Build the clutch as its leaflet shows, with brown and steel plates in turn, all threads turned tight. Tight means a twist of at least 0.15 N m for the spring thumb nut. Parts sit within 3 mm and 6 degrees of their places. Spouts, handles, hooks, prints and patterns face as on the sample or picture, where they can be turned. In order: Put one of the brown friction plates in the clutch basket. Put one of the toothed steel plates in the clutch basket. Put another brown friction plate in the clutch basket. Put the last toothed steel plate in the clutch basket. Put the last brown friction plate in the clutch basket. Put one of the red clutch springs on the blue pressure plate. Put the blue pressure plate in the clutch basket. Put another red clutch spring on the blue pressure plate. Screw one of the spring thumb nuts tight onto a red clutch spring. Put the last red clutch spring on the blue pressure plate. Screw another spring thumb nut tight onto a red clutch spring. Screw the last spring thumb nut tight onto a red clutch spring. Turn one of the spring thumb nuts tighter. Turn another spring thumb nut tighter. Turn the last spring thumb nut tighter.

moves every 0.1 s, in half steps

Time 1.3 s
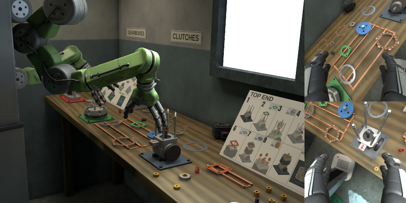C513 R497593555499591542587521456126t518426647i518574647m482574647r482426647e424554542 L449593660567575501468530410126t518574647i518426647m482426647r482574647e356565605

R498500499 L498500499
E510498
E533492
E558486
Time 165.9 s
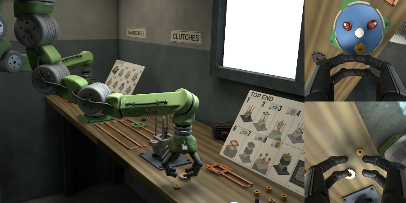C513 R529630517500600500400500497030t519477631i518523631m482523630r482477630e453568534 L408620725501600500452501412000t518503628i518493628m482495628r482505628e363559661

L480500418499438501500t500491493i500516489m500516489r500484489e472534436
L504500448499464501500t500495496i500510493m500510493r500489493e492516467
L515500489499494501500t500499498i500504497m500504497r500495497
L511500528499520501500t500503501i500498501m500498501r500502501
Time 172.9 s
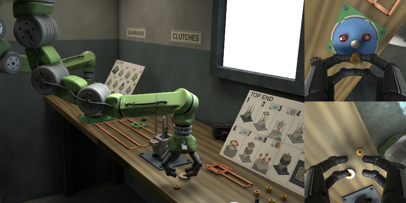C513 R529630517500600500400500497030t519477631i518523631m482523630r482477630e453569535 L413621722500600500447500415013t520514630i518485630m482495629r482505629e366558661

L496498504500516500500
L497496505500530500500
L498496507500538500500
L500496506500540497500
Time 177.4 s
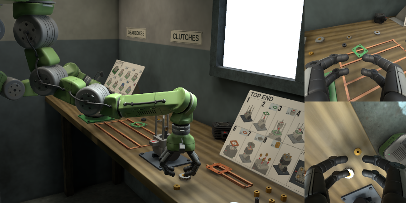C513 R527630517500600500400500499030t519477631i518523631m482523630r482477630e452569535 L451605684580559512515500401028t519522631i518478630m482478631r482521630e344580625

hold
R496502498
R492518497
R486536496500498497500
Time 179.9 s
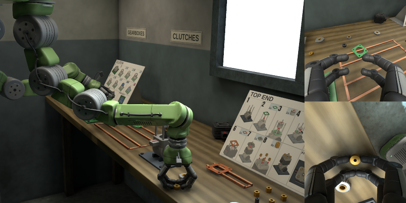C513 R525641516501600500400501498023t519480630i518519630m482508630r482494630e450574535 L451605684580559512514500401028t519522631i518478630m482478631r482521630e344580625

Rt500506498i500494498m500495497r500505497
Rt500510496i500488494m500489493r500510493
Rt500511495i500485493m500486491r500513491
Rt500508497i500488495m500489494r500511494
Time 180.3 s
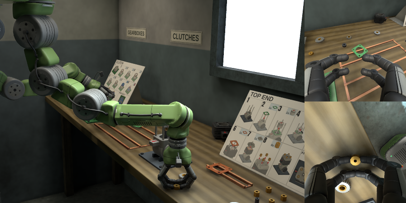C513 R525641516501600500400501498017t519485629i518517629m482506629r482495629e450574535 L451605684580559512514500401028t519522631i518478630m482478631r482521630e344580625

Ri500487495m500488493r500512493
Rt500508496i500486494m500487492r500513492
hold
hold
R497490500
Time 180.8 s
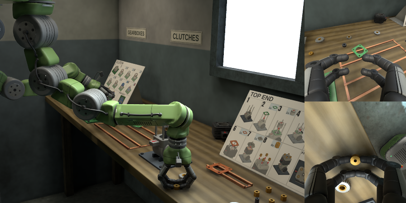C513 R525641516501600500400501498017t519485630i518517630m482506629r482495630e450574535 L451605684580559512514500401028t519522631i518478630m482478631r482521630e344580625

R497476500
R500452500t499507496i500489494m500489493r500511493
R501430501t499504498i500493496m500493496r500507496
R512406508i500494497m500494497r500506497
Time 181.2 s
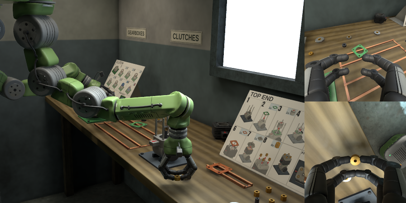C513 R526630516501600500400501498017t518484630i518517630m482506630r482495630e450572535 L451605684580559512514500401028t519522631i518478630m482478631r482521630e344580625

R525390516500498500500
R538382522t500505498i500492496m500493496r500507496
R545380527501496501500t500506497i500490495m500491495r500509495
R542384529501494501500t500505498i500492496m500493496r500507496
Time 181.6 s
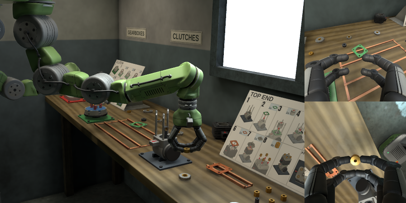C513 R534607521501600500400501496017t518484630i518517630m482506630r482495630e457560535 L451605684580559512514500401028t519522631i518478630m482478631r482521630e344580625

R536390535500494500500t500503498i500494497m500495497r500505497
R526404547500492500500
R516418560500488500500
R504434574500482500500
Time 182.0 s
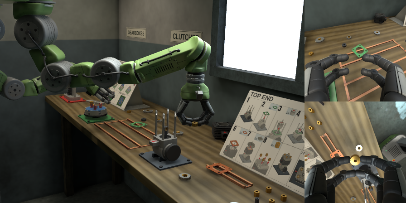C513 R539588531501600500401501488017t518484630i518517630m482506630r482495630e464547539 L451605684580559512514500401028t519522631i518478630m482478631r482521630e344580625

R495448585500480500500
R484466600500476500500
R477480609500474500500e483484550
R469490619500470500500e477486553 Le501500501
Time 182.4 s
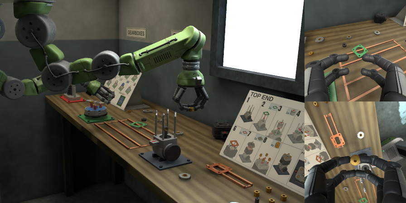C513 R537582552501600500404501471017t518484630i518517630m482506630r482495630e462542548 L451605684580559512514500401028t519522631i518478630m482478631r482521630e344579625

R465494623500470500500
R460498624501470501500
R463494624501468501500
R463498621501468501500t500505498m500494497r500506497
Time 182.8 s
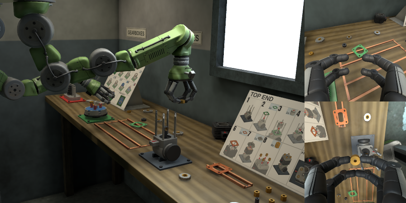C513 R529582578501600500413500450017t518484630i518517630m482506630r482495630e457541559 L451605684580559512514500401028t519522631i518478630m482478631r482521630e344580625

R461502618500470500500t500504498i499494498m500495497r500505497
R457506611501472499500i499494498
R453512601501474499500i499494497m500494497r500506496
R448522589501476501500t500505497i499492496m500493495r500507495
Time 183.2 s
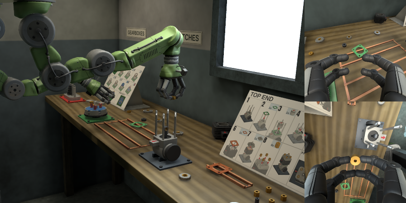C513 R521584601501600500425501434017t518484630i518517630m482506630r482495630e453542569 L451605684580559512514500401028t519522631i518478630m482478631r482521630e344580625

R445530579501476501500t500504498i499494497m500495497r500505497
R441540569500478500500i499494497
R437548559500480500500i499494497
R431556549501482501500i499494497
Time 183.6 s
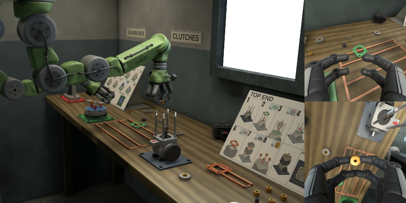C513 R509593615501600499436500423017t518484630i518517630m482506630r482495630e447549574 L451605684580559512514500401028t519522631i518478630m482478631r482521630e344580625

R427562538503484500500i499494497
R423570528501486499500i499494497
R422574518500488500500i499494497
R429572510500490500500i499494497
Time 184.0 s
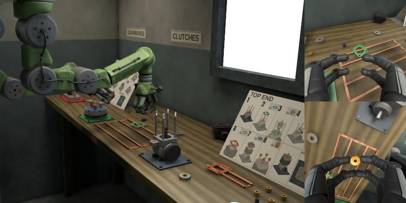C513 R493608620501600500444500417017t518484630i518517630m482506630r482495630e436560573 L451605684580559512514500401028t519522631i518478630m482478631r482521630e344580625

R439562504500492500500i499494497
R453548499501494501500i498494497
R467534500i498494497
R483518499i498494497
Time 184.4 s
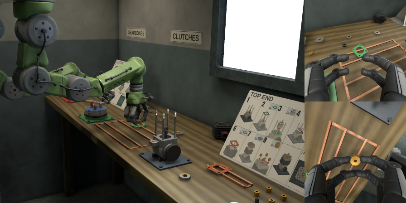C513 R485617621501600500447501415017t518484630i518517630m482506630r482495630e429567569 L451605684580559512514500401028t519522631i518478630m482478631r482521630e344580625

Ri498494497
Ri498494497
Ri498494497
Ri498494497
Ri498494497 B501504497
Ri498494497 B504511492
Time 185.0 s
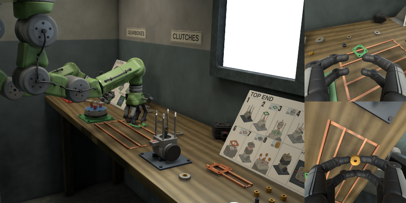C513 R485618621500600500446501416017t518484630i518517630m482506630r482495630e428568569 L451605684580559511514500401028t519522631i518478630m482478631r482521630e344580626

Ri498494497 B508520486
Ri498494497 B511528480
Ri498494497 B514536474
Ri498494497 B516543468
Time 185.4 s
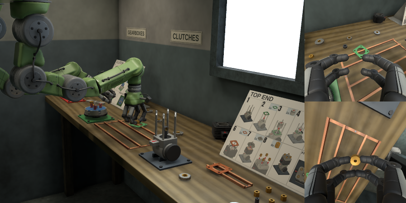C513 R482618624500600501442501419017t518484630i518517630m482506630r482495630e423568576 L452605689581559507509500400028t519522631i518478630m482478631r482521630e342580636

Ri498494497 B519549464
Ri498494497 B522554460
Ri498494497 B524559457
Ri497494497 B525562454
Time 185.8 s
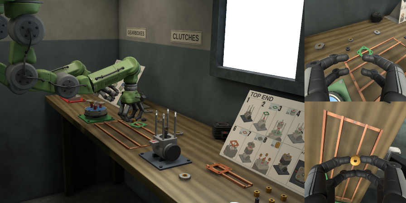C513 R479617629501600501434501425017t518484630i518517630m482506630r482495630e414568589 L455605697581559499499500400028t519522631i518478630m482478631r482521630e340580658

Ri497494497 B527565451
Ri497494497 B528567450
Ri497494497 B528569449
Ri497494497 B528569449
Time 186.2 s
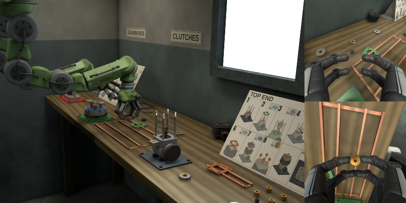C513 R474618639500600500423501436017t518484630i518517630m482506630r482495630e404568607 L461605709580559486483500401028t519522631i518478630m482478631r482521630e341580686

Ri497494497 B528568450
Ri497494497 B527565452
Rt501504498i497494497 B525562454
Ri497494497 B523558457
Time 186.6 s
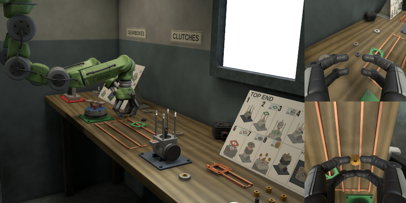C513 R471617649501600500415501447017t518484630i518517630m482506630r482495630e397568626 L468605720577559475470500405028t519522631i518478630m482478631r482521630e346580714

Ri497494497 B521553461
Ri497494497 B519547465
Ri497494497 B516541469
Ri497494497 B513534475
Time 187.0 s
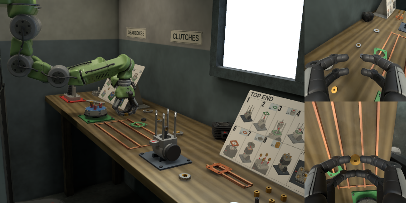C513 R469617655501600500410501457017t519484630i518517630m482506630r482495630e394568641 L474605727574558467460500408028t519522631i518478630m482478631r482521630e352580733

Ri497494497 B510526481
Ri497494497 B507518487
Ri497494497 B504510492
Ri497494497
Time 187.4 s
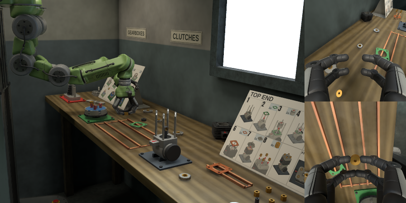C513 R469618658501600500408500460017t519484630i518517630m482506630r482495630e393568647 L477605730573559464456500410028t519522631i518478630m482478631r482521630e356580741

Ri497494497
Ri497494497
Ri497494497
Ri497494497
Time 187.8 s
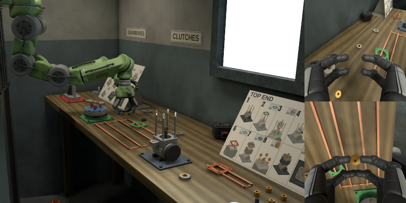C513 R469618657501600500408501461017t519484630i518517630m482506630r482495630e393568647 L477605729573559464456500410028t519522631i518478630m482478631r482521630e356580741

Ri497494497
Ri497494497
Ri497494497
Ri497494497
